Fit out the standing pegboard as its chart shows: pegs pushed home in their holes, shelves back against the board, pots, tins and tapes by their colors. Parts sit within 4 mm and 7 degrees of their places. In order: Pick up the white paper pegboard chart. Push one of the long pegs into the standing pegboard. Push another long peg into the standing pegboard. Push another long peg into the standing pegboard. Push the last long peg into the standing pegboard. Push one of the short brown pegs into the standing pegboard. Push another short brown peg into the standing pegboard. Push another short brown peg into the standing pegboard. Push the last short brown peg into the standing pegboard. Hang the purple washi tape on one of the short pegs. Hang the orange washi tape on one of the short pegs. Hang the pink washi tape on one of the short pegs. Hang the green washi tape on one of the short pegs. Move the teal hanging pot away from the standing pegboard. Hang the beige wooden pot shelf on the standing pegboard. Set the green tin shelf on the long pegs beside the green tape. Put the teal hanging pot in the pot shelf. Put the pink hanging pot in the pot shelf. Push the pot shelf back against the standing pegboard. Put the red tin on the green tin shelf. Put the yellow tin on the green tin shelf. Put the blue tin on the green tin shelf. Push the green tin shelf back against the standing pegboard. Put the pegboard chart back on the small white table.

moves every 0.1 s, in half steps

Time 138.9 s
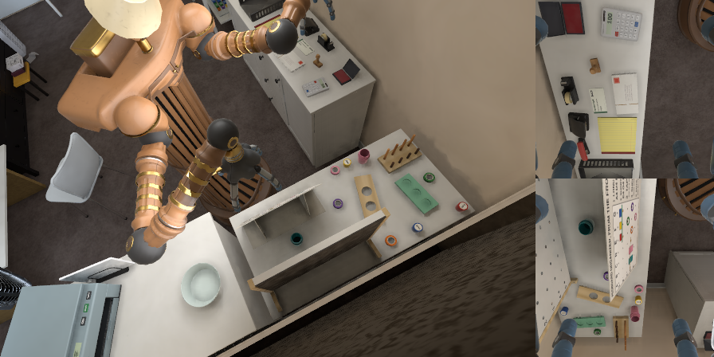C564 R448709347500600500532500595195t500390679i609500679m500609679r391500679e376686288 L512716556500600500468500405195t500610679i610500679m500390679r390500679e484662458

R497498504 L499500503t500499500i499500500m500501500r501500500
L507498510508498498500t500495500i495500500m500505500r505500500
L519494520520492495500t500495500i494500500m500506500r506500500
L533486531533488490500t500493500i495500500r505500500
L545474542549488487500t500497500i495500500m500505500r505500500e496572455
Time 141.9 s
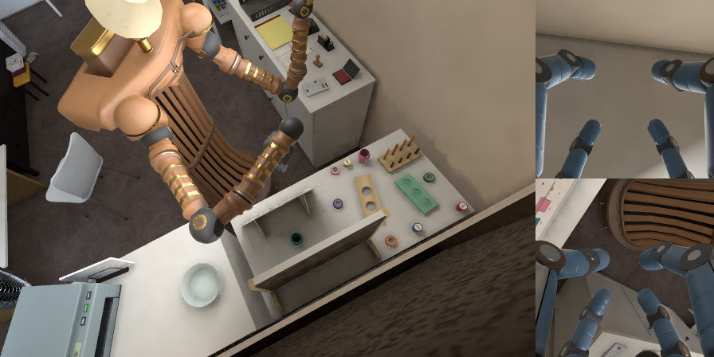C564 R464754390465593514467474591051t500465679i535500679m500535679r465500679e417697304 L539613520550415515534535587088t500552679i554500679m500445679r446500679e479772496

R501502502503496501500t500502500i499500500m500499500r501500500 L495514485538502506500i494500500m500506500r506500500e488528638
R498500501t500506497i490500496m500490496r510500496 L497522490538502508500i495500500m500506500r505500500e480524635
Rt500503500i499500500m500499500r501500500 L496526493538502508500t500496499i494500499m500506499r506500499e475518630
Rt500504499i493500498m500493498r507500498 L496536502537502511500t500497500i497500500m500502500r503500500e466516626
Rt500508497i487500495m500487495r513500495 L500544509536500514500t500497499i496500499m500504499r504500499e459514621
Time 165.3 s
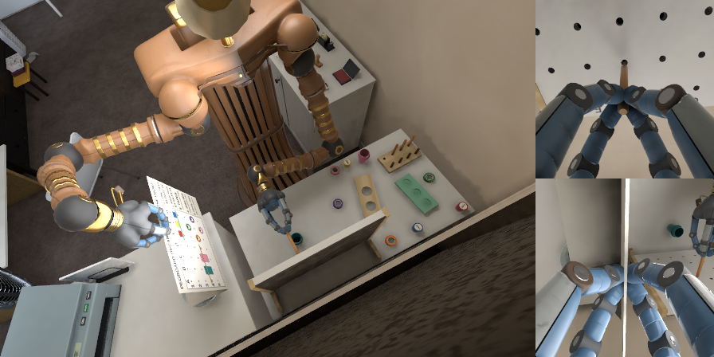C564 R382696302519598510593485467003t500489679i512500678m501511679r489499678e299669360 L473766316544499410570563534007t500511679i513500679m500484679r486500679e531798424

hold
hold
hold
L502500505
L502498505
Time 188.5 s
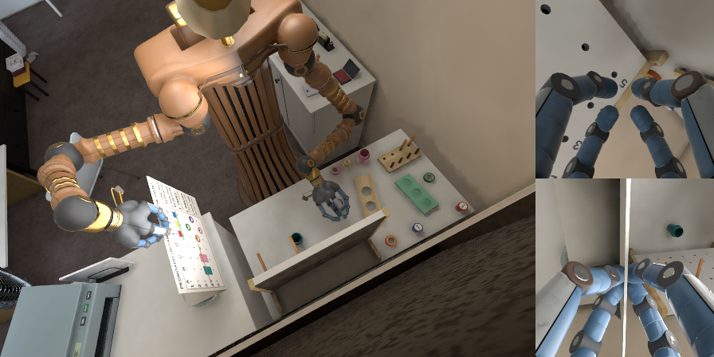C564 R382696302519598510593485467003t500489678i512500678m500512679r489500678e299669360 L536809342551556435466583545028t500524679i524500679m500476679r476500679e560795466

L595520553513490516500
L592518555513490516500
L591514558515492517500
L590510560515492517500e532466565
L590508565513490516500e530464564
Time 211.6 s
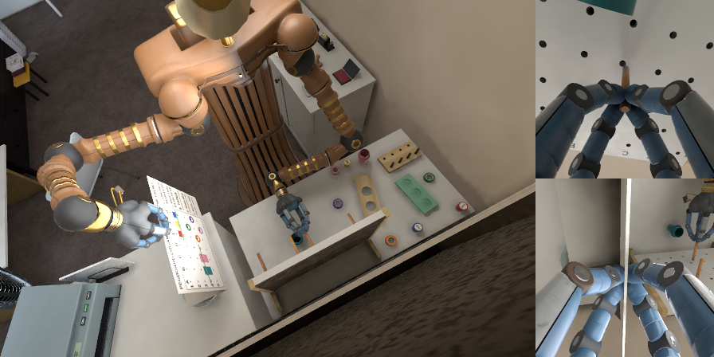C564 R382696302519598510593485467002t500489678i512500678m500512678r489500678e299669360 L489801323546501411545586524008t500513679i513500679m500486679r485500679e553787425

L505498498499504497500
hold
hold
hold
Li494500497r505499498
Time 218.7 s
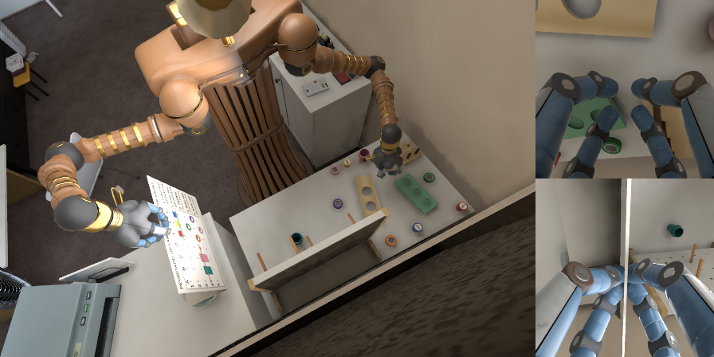C564 R382696302519598510593485467002t500489678i512500678m500512678r489500678e299670360 L595819399510599491420513559028t500524679i524500679m500476679r476500679e585761509

L564486565518490520500e517468511
L549494550509496510500
L527498530506498502500
L508498512
hold
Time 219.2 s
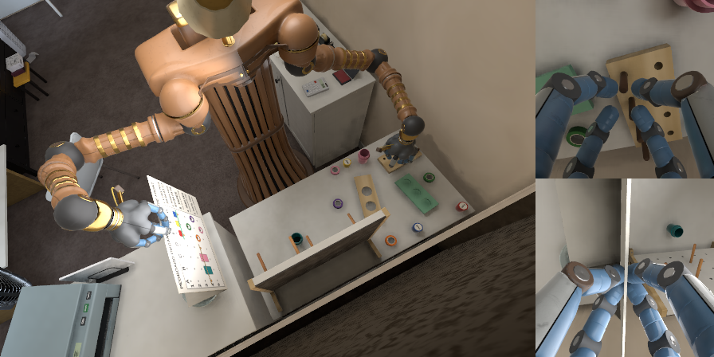C564 R382696302519598510593485467002t500489678i512500678m500512678r489500678e299670360 L606818410500600500417500556028t500524679i524500679m500476679r476500679e587756512

L500500500
hold
hold
hold
L497500501
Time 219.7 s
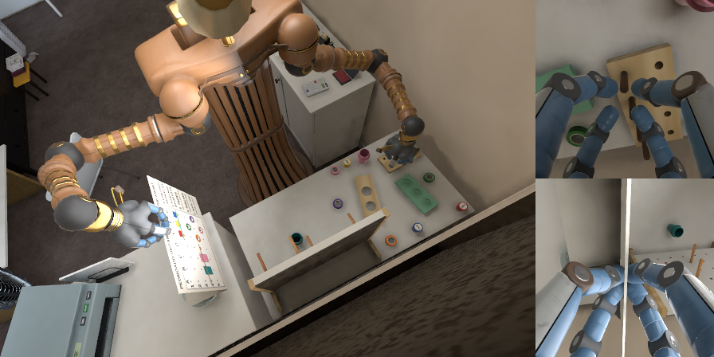C564 R382696302519598510593485467002t500489678i512500678m500512678r489500678e299670360 L606818410500600501417500555028t500524679i524500679m500476679r476500679e587756512

hold
hold
hold
L501520503
L503540503
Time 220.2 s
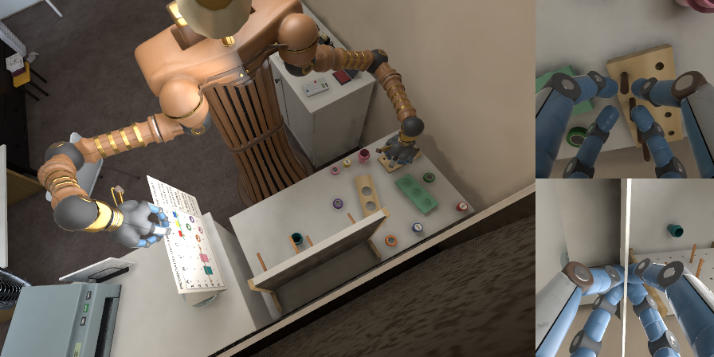C564 R382696302519598510593485467002t500489678i512500678m500512678r489500678e299670360 L606819410500600501417500555028t500524679i524500679m500476679r476500679e587757512

L503546503
L501538503498500499500t500498500i497500500m500502500r503500500
L499522502t500495500i495500500m500505500r505500500
L499506502i495500500r505500500
Lt500495500i494500500m500505500r506500500
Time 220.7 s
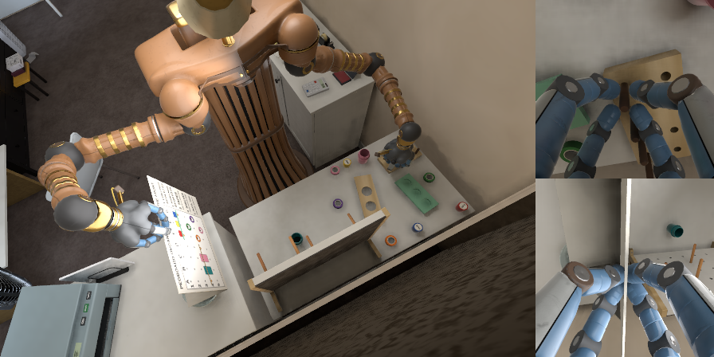C564 R382696302519598510593485467002t500489678i512500678m500512678r489500678e299670360 L606828410500600500417500556021t500520679i520500679m500480679r480500679e584761512

Lt500495500i494500500m500505500r506500500
Li494500500m500505500r506500500
Lt500495500i494500499m500505500r506500499
Lt500495500i494500499m500505500r506500499
Lt500495500i499500499m500501499r501500499
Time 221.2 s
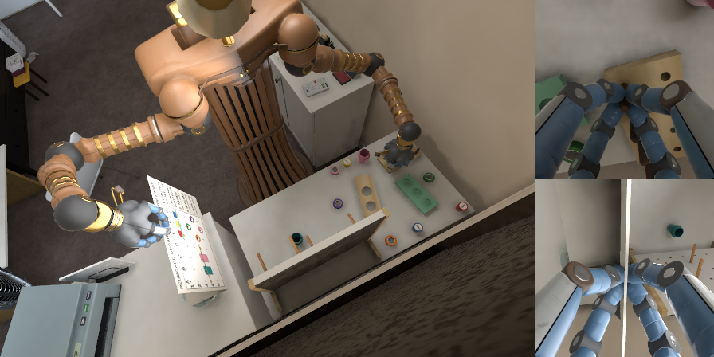C564 R382696302519598510593485467002t500489678i512500678m500512678r489500678e299670360 L606828410500600500417500556009t500514679i514500680m500485680r486500680e584761512

Lt500498498i494500497m500505497r506500497
Lt500497497i491500495m500508495r509500495
hold
Li493500496r507500496
Li493499496r507499496
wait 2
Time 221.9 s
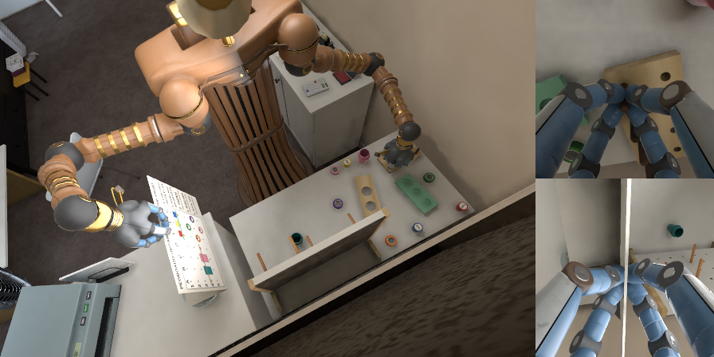C564 R382696302519598510593485467002t500489678i512500678m500512678r489500678e299670360 L606828410500600500417500556008t500513679i513500679m500486679r486500679e584761512

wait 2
L501496503
L501482503
L499466502e512482498
L498458499499500497500e513480501
L494460493496498494500e509488499
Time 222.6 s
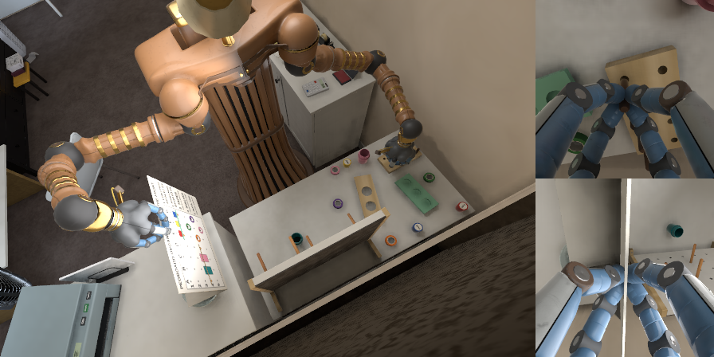C564 R382696302519598510593485467002t500489678i512500678m500512678r489500678e299669360 L606822410501600500417501556008t500513679i513500679m500486679r486500679e586758513

L479470468490498483500
L461480441486498471500
L445488424483496467500
L436492418480498468500
L432492418480500468500e498530447
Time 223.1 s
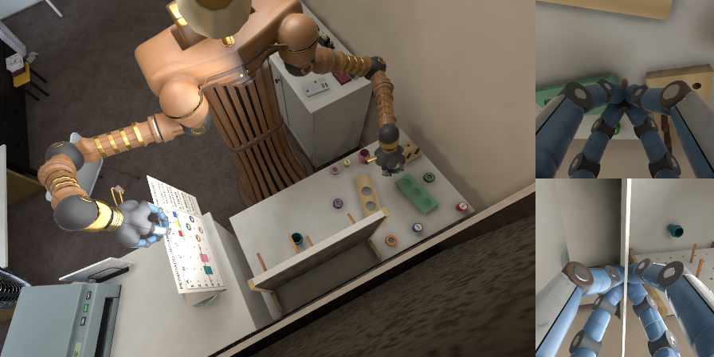C564 R382696302519598510593485467002t500489678i512500678m500512678r489500678e299670360 L596816393525596487419528552008t500513679i513500679m500486679r486500679e585763506

L428494421480502470500e498530441
L424494426480504470500e495534438
L420494431479504472500e492536434
L417492434477504471500e489532431
L413492437476508473500e487530430
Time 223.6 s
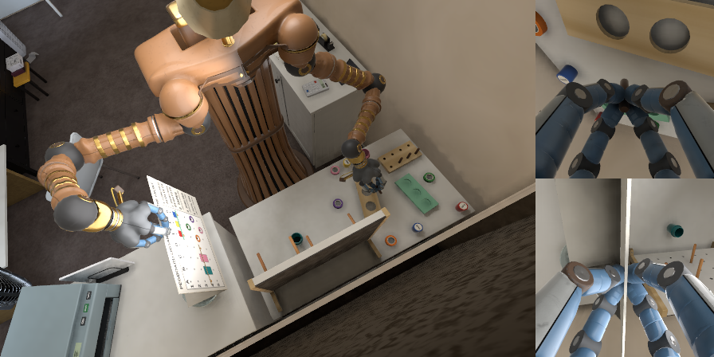C564 R382696302519598510593485467002t500489678i512500678m500512678r489500678e299669360 L578814374547584471430555546008t500513679i513500679m500486679r486500679e584772488

L411490442478510474500e485528429
L411488447478510474500e482528426
L410486451476510475500e481526425
L407486452476512475500e479524425
L408484456477514476500e477520424
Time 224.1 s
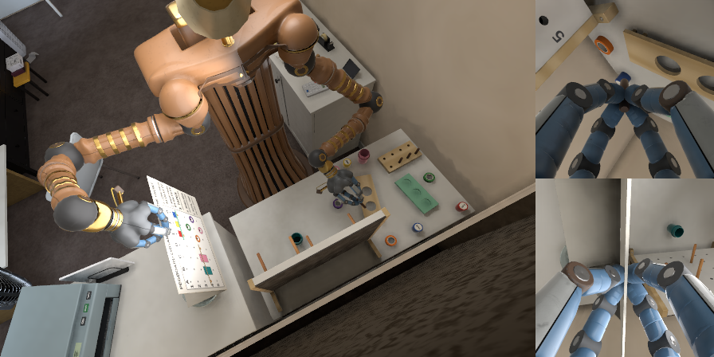C564 R382696302519598510593485467002t500489678i512500678m500512678r489500678e299669360 L551810356562559449453581536008t500513679i513500679m500486679r486500679e579779468

L407484458479516478500e474518425
L408482461479516478500e469520432
L408480461479518478500e450538454
L406478460478518480500e443542466
L408478461478518480500e436546476
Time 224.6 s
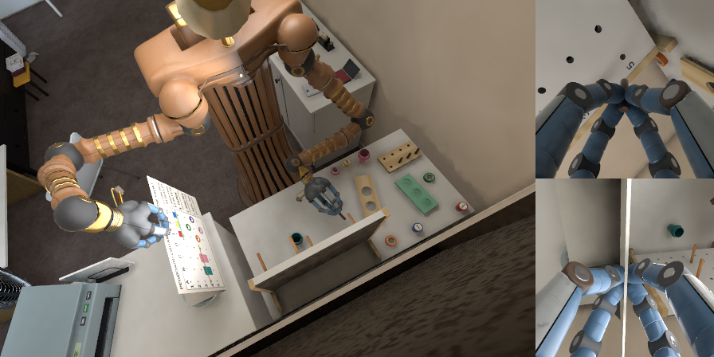C564 R382696302519598510593485467002t500489678i512500678m500512678r489500678e299669360 L525804344562535430475594524008t500513679i513500679m500486679r486500679e567788452

L408476461480518481500e442536472
L411476460481518484500
L412474456481520484500
L413476454483520484500
L416474451484518485500
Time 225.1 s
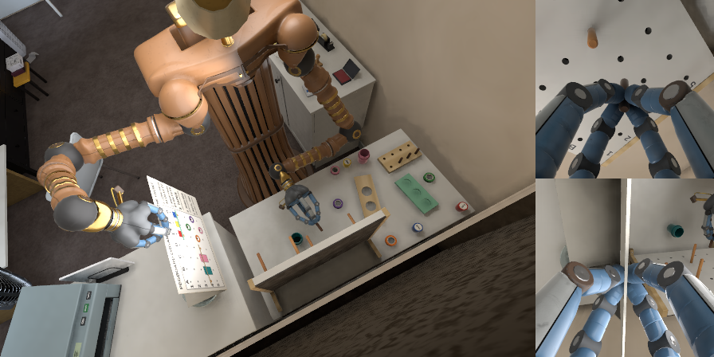C564 R382696302519598510593485467002t500489678i512500678m500512678r489500678e299669360 L500796331554512416493599510008t500513679i513500679m500486679r486500679e553794441

L417474449486518488500e460502443
L419474445489516489500e457500442
L423472441490512492500e447502444
L429474437e431510457
L435476437498504499500e428512460
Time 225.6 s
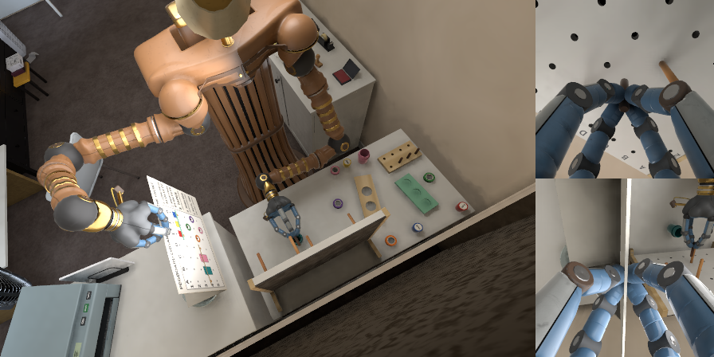C564 R382696302519598510593485467002t500489678i512500678m500512678r489500678e299669360 L477789315546500411502600500008t500513679i513500679m500486679r486500679e536797427

L442476436e439498449
L449476430e442490446
L462480433e455486452
L481488447
L496492466
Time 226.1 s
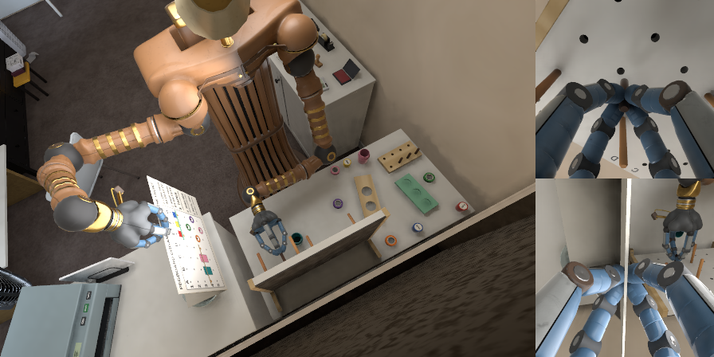C564 R382697302519598510593485467002t500489678i512500678m500512678r489500678e299669360 L464784297545499411502600500008t500513679i513500679m500486679r486500679e521795414

L503496486
L505498498500502500500
L504498502
L504498502500502500500
hold
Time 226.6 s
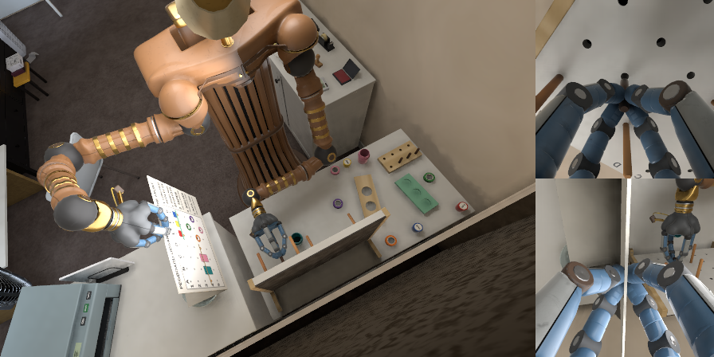C564 R382696302519598510593485467002t500489678i512500678m500512678r489500678e299669360 L464784295544499410502600500008t500513679i513500679m500486679r486500679e522794413

hold
hold
hold
L503496503
hold
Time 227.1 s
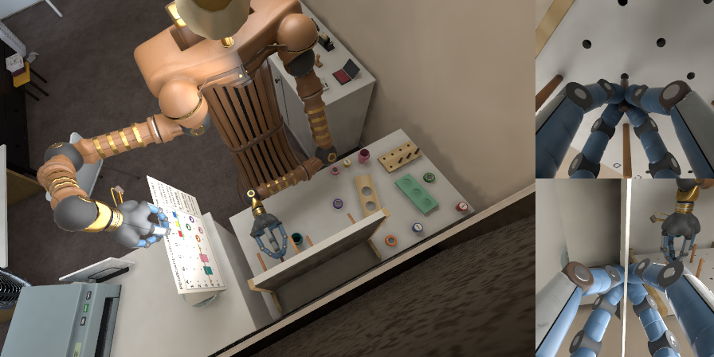C564 R382696302519598510593485467002t500489678i512500678m500512678r489500678e299669360 L464784295544499410502600500008t500513679i513500679m500486679r486500679e522794413

hold
hold
L502498501
L502500496
L502502494498498499500
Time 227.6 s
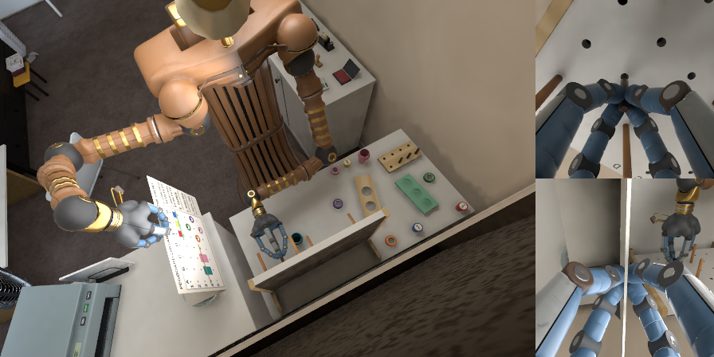C564 R382696302519598510593485467002t500489678i512500678m500512678r489500678e299669360 L465784294544499410502600500008t500513679i513500679m500486679r486500679e522794413

L503502493
L505500493500500500500
L507498494
L507498494
L507498492
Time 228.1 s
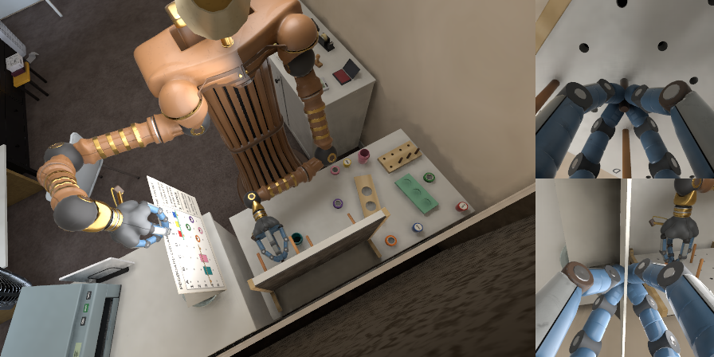C564 R382696302519598510593485467002t500489678i512500678m500512678r489500678e299669360 L466784292544499410502600500008t500513679i513500679m500486679r486500679e522793411

L506498491
L505498493
L505498493
L507496494
L507496494
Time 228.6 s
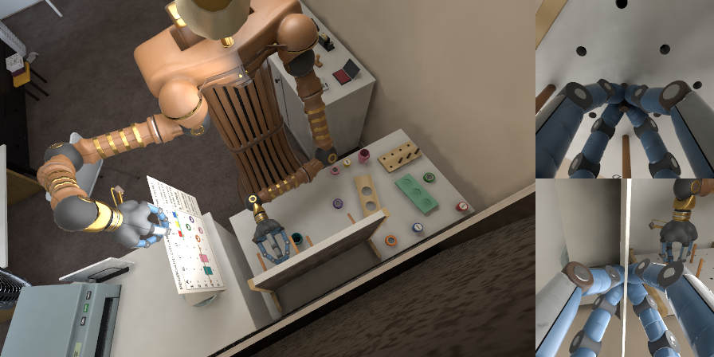C564 R382696302519598510593485467002t500489678i512500678m500512678r489500678e299669360 L467784289544499410502600500008t500513679i513500679m500486679r486500679e522793410

L507498494
L506498491
L505498493
hold
L503498503t500496498i493498497m500506497r507500497
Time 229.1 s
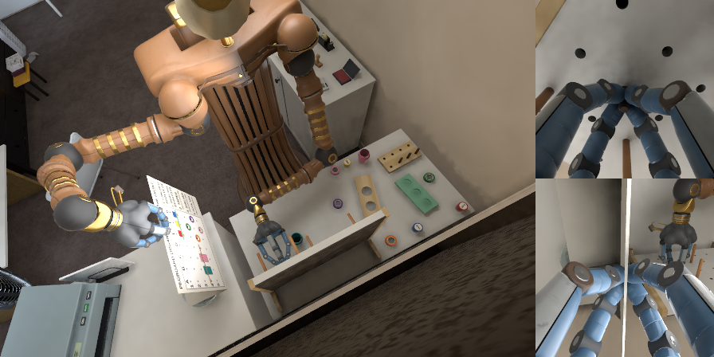C564 R382696302519598510593485467002t500489678i512500678m500512678r489500678e299669360 L468784287544499410503600500008t500513678i513500679m500486679r486500679e522792410

hold
L501498503
hold
hold
hold
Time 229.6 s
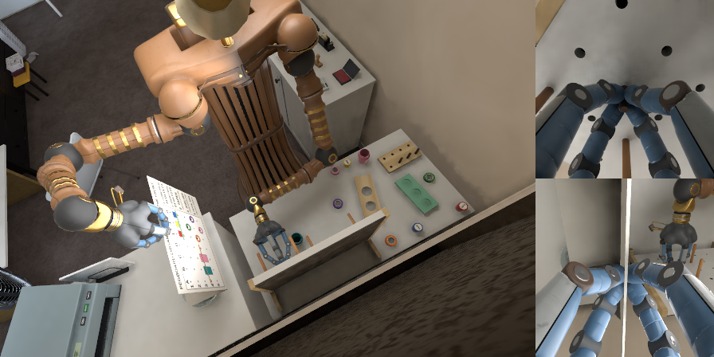C564 R382696302519598510593485467002t500489678i512500678m500512678r489500678e299669360 L468784287544499410502600500008t500513678i513500680m500486679r486500679e522792410

Lt500498499i496500498m500503499r503500498
Lt500500499i499500500m500501500r501500500
Lt500501500i501500500m500499500r499500500
Lt500502500i502500500m500498500r498500500
Lt500502500i502500499m500498499r498500499
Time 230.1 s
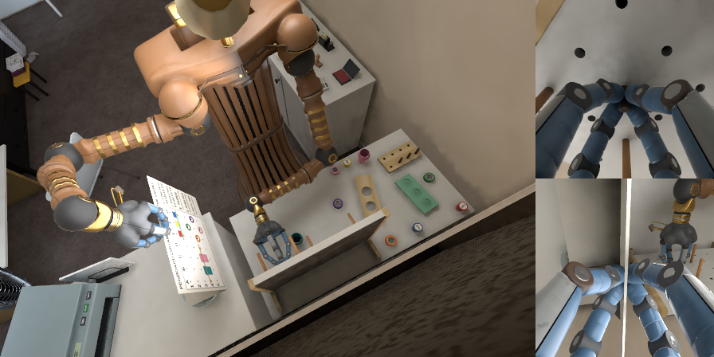C564 R382696302519598510593485467002t500489678i512500678m500512678r489500678e299669360 L468784287544499410502600500011t500514679i515500680m500484679r485500680e522792410

Lt500503500i503500500m500497500r497500500
Lt500508500i509500500m500492500r491500500
Li508500500m500493500r492500500
hold
hold
